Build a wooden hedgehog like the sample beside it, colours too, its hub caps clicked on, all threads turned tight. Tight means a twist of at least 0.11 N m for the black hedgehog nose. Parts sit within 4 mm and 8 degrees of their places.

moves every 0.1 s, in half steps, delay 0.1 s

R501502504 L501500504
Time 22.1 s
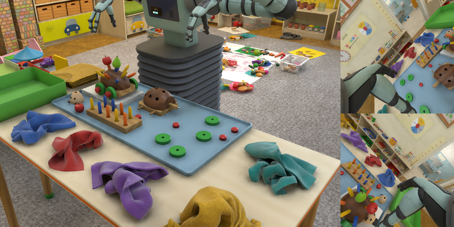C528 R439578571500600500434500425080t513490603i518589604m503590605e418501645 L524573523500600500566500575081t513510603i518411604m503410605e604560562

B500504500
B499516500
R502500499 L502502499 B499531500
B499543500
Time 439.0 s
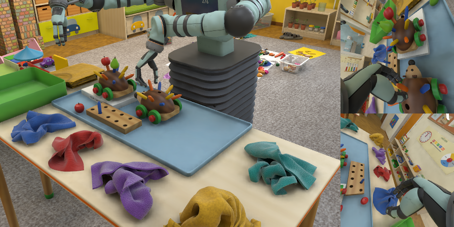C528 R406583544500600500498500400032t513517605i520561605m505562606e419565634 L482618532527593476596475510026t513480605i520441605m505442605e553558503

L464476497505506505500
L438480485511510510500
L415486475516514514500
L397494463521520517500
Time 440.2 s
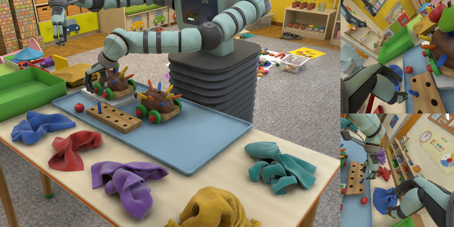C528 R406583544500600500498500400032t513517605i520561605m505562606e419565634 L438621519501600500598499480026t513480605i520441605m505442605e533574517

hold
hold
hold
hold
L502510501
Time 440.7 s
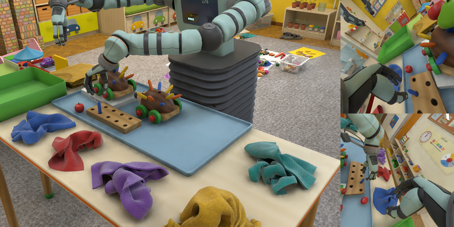C528 R406583544500600500498500400032t513517605i520561605m505562606e419565634 L438621519500600500598500480026t513480605i520441605m505442605e533575518

L503522503
L505534503
L504544501
L504546499
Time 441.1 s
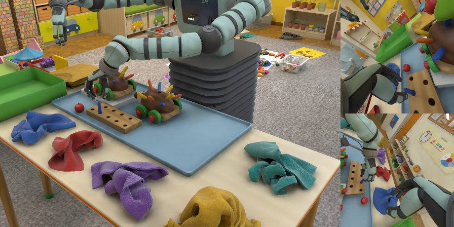C528 R406583544500600500498500400032t513517605i520561605m505562606e419565634 L438627519500600500598500480026t513480605i520441605m505442605e533577518

L502540501501498502500
L504530501
L504518501500500500500
hold
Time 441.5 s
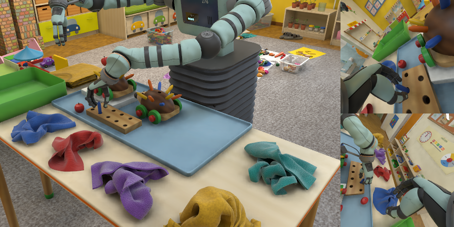C528 R406583544500600500498500400032t513517605i520561605m505562606e419565634 L438635519500600500598500481026t513480605i520441605m505442605e533582521

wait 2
Lt500494500i500504500m500505500
hold
Lt500494500i500505500m500505500
Lt500494500i500505500m500505500
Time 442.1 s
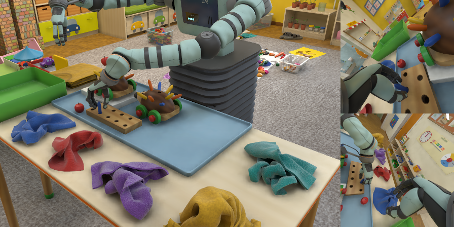C528 R406583544500600500498500400032t513517605i520561605m505562606e419565634 L438635519500600500598500480019t513476605i520444605m505445605e532582521

Lt500495500i500505500m500505500
Lt500495500i500505500m500505500
Lt500498500m500502500
Lt500495498i500501499m500502498
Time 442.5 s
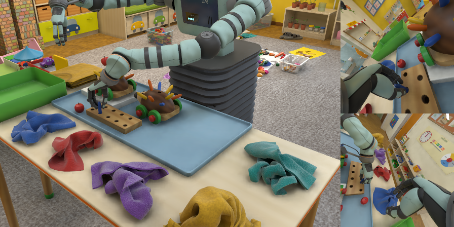C528 R406583544500600500498500400032t513517605i520561605m505562606e419565634 L438635519500600500598500480008t513471605i520450605m505450606e532582521

L504498501m500502498
L504492501t500494499i500502500m500504499
L502480501i500502500
L502470501t500496499
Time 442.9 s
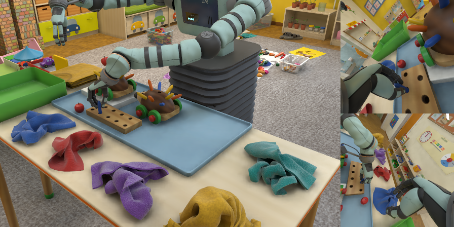C528 R406583544500600500498500400032t513517605i520561605m505562606e419565634 L438634519500600500598500480006t513469604i520451605m505450605e533582521

L510460499501500502500
L523452494501502502500
L541450489503506503500
L562452484505508505500e560482453
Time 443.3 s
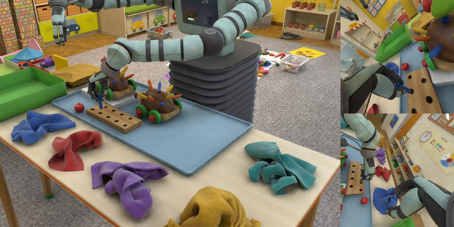C528 R406583544500600500498500400032t513517605i520561605m505562606e419565634 L440626518499600500598501480006t513469605i520452605m505451606e535578517

L582454481506510509500t499494498m500504498e583486447
L601458476506512509500
L612464479508514508500
L615468489509514510500i500502499
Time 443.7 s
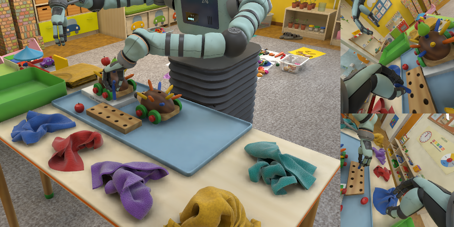C528 R406583544500600500498500400032t513517605i520561605m505562606e419565634 L456615514494600504596507473005t513469605i520452605m505451606e554576505

L615472503509514510500
L613474520508514508500
L601482531508512506500
L582496536508512506500
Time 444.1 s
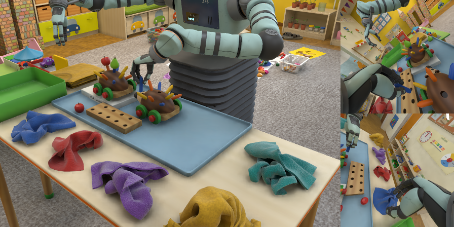C528 R406583544500600500498500400032t513517605i520561605m505562606e419565634 L480608514487599510592516464005t513469604i520452605m505451606e579575500

L561508534505510505500
L540516525505506503500
L521522517
L507522511t500495499i499500500
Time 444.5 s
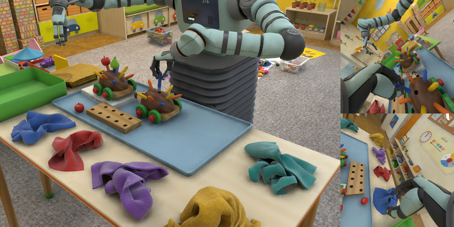C528 R406583544500600500498500400032t513517605i520561605m505562606e419565634 L494609521483598514589521459005t513469604i520452605m505451606e593576501

L502516506t500496499
L501508502
hold
hold
